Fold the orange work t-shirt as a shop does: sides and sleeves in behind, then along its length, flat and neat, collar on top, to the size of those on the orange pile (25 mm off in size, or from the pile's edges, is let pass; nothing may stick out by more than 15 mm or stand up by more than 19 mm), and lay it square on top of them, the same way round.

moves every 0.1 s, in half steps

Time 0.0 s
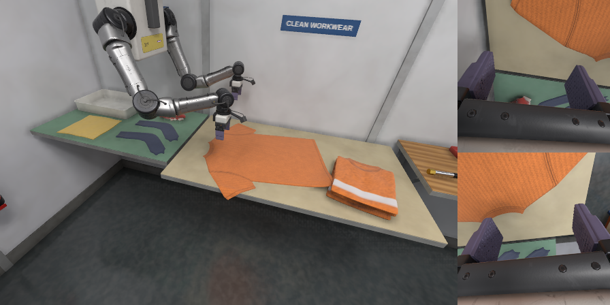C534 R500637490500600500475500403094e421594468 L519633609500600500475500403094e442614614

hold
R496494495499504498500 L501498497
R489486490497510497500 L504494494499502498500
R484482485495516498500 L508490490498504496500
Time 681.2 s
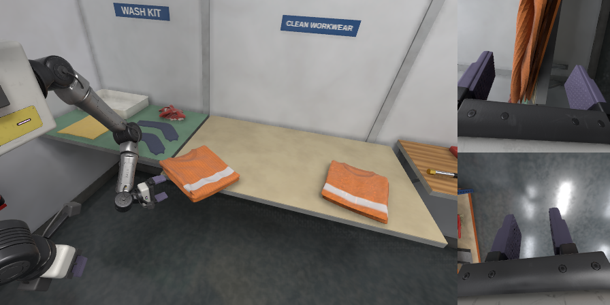C534 R420628318501593537600500498040e356594251 L436683443579505561497600496094e386639483

L508506503508496494500e492510486
L505504502505498496500
hold
hold
hold
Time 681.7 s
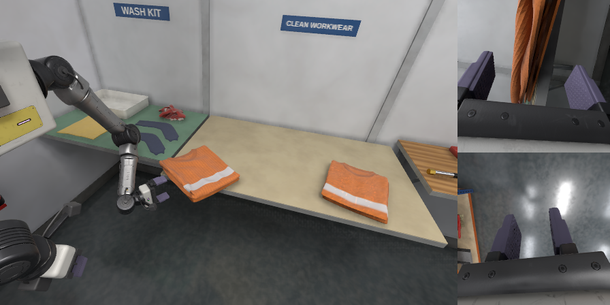C534 R420628318501593537600500498040e356594251 L437684443578500563500600500094e385641481

L508500507
L515500513e492500506
L522502519e484502508
L523504522e482504508
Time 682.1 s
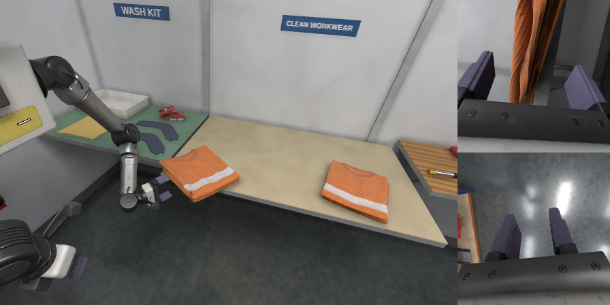C534 R420628318501593537600500498040e356594251 L440684445578500563500600500094e384641482

L525504526e483502510
L530502526e484502509
L530502526e487502506
L531504525e496498506
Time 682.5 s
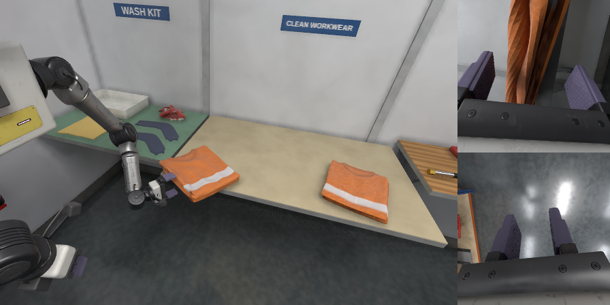C534 R420628318501593537600500498040e356594251 L446685451578500563500600500094e380641484

L528504522
L527502521
L522500519
L518500516
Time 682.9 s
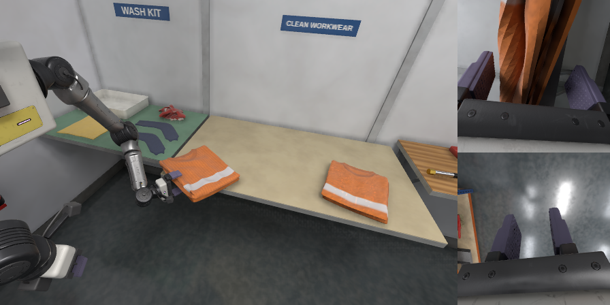C534 R420628318501593537600500498040e356594251 L452685456578500563500600500094e382640485

hold
L503500503
hold
hold
L500500500500498500460
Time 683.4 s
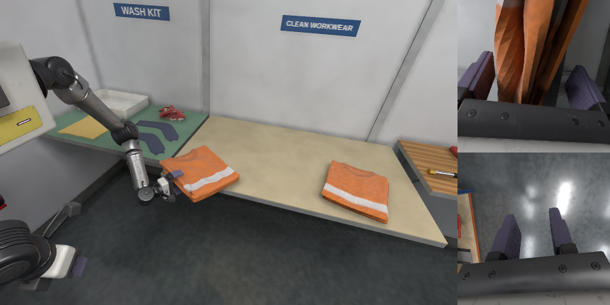C534 R420628318501593537600500498040e356594251 L453686457578500563500600500094e382640486

L501502497500498500460
L501502497500500500460
hold
L498500501500500500460
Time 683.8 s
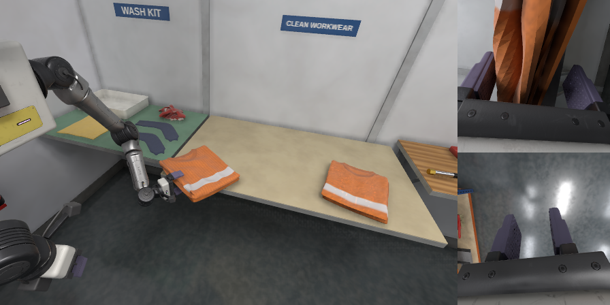C534 R420628318501593537600500498040e356594251 L454686457577500563500600500084e382640485

L500500500500500500460
L500500500500500500460
L500500500500500500460
L500500500500500500460
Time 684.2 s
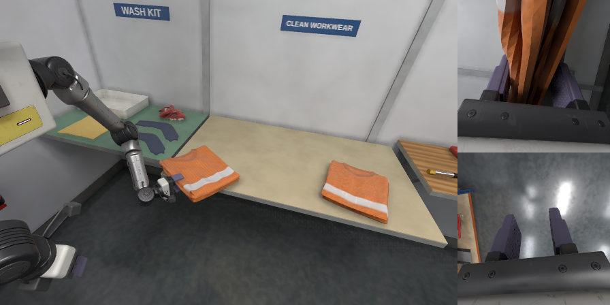C534 R420628318501593537600500498040e356594251 L453686457577500563500600500048e382640485

L500500500500500500460
L500500500500500500462
hold
hold
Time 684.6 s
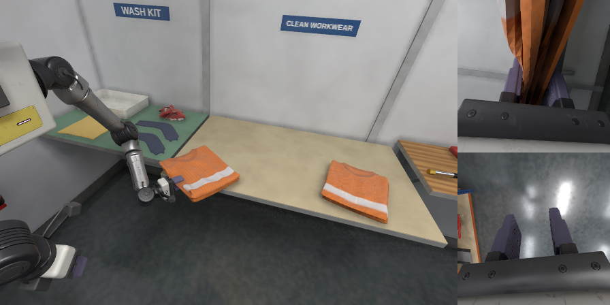C534 R420628318501593537600500498040e356594251 L453686457577500563500600500027e382640485

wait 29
L500498500501502502500
L500496500
L499496498502500499500
L501492497
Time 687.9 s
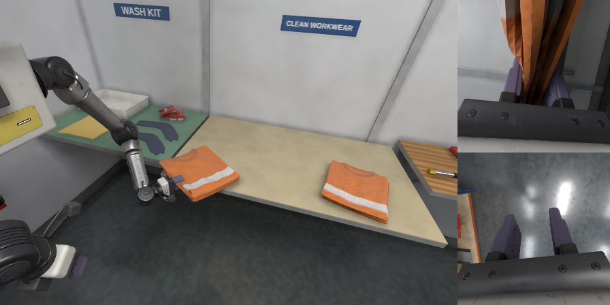C534 R420628318501593537600500498040e356594251 L453685457578500563500600500027e382640486

L501488497503500497500
L500482500
L499478498505500496500
L500474500505500496500
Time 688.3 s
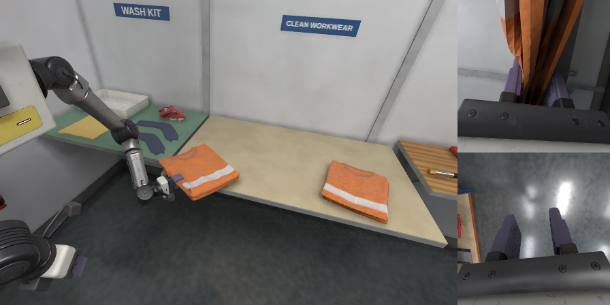C534 R420628318501593537600500498040e356594251 L453682456578499563501600501027e382639487

L502472499
L502470499
L500470500
L500474500e491498509
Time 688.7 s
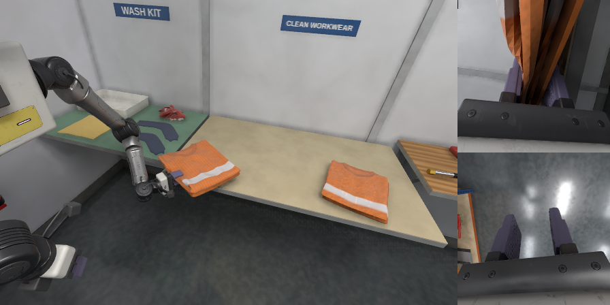C534 R420628318501593537600500498040e356594251 L453676456578498563501600501027e383637490

L501476502e487502506
L500480500
L500486500
L503492501
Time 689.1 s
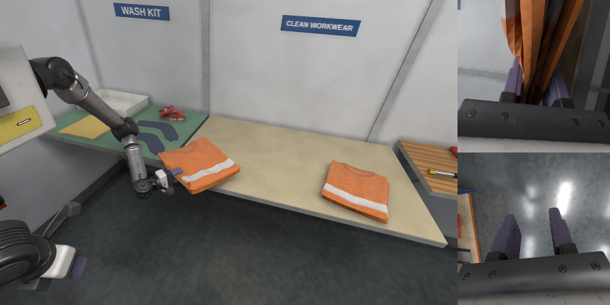C534 R420628318501593537600500498040e356594251 L453672456578498563501600501027e381637491

hold
hold
hold
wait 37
L503490501503502497500
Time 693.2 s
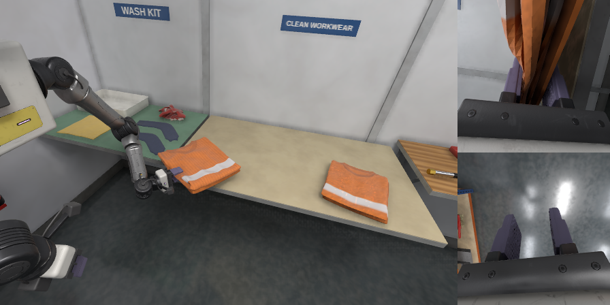C534 R420628318501593537600500498040e356594251 L453672456578498563501600502027e381637491

L505482502504502494500
L511478504504502494500
L512476503503502497500
L512472503502504499500
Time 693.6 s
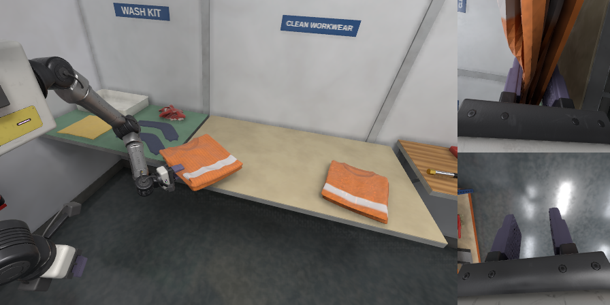C534 R420628318501593537600500498040e356594251 L455667457579496561503600502027e382636493

L513472505502504499500
L521480508503508497500
L529486506503510497500
L535490508502512499500
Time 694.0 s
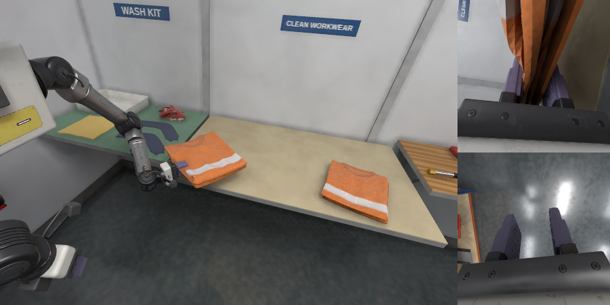C534 R420628318501593537600500498040e356594251 L460664458582496557503600502027e384633496

L535490508502512499500
L535488508503512497500
L535490508501512497500
L535490508501514497500
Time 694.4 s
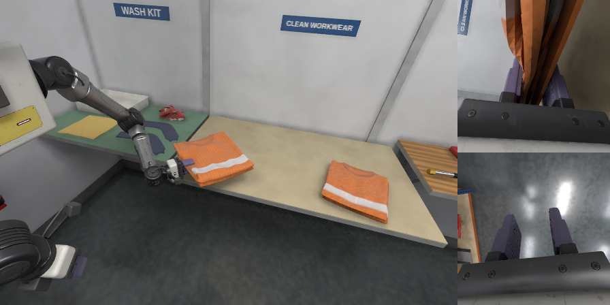C534 R420628318501593537600500498040e356594251 L468662460588496548503600502027e387629499

L533490509501512497500
L531490510501510497500
L528492507502510499500
L525492506504510498500
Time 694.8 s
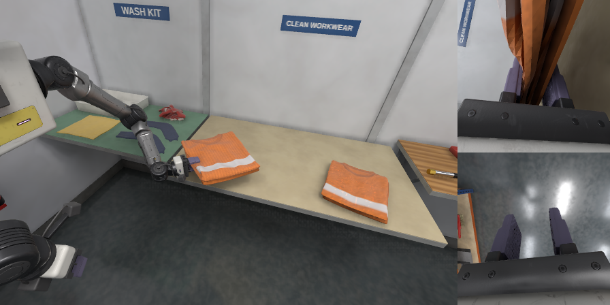C534 R420628318501593537600500498040e356594251 L475660462592497540503600502027e389626502

L525492506503510497500
L522492505501508497500
L517494503501506497500
L508496503
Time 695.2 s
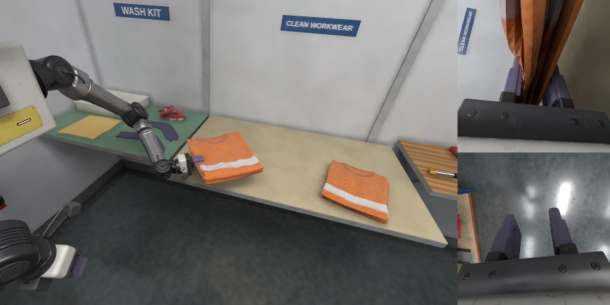C534 R420628318501593537600500498040e356594251 L479659462594496535503600502027e390624504

hold
L500498500
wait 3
B500501500
B500502499
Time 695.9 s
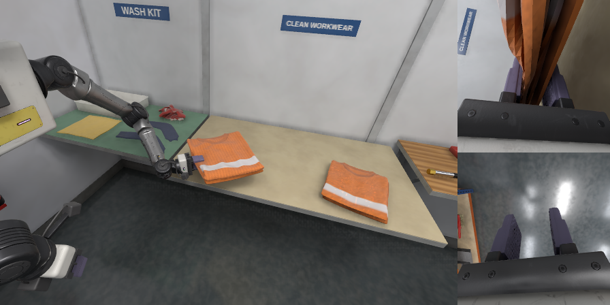C534 R420628318501593537600500498040e356594251 L479659463594496535503600502027e390624504

B500503498
B500504497
B500505496
B500506496
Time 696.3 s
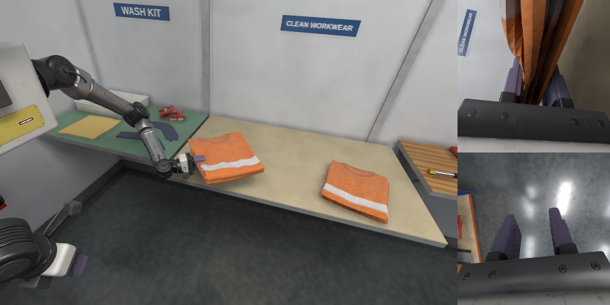C534 R420628319501593537600500497040e355594252 L480659463594496534503600502027e392624505

B500507496
B500507495
B500508494
B500509494
